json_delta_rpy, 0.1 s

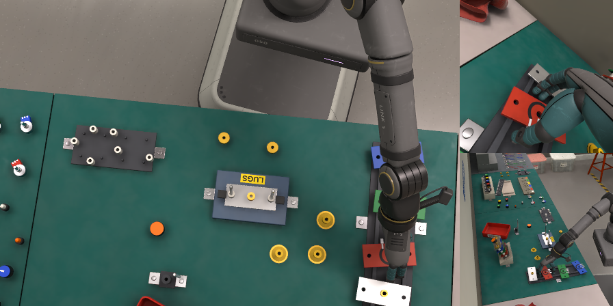R 539 314 22, -1 16 -99, 99 12 1, 60, tips 12 3 105, 18 76 106, 3 76 105. Base. Camera 703 50 1344, -20 -6 -98, -27 96 -1

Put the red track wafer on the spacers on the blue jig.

{"arm": {"position": {"x": -0.1, "y": 0.5, "z": 0.0}, "grip": 0.75}}
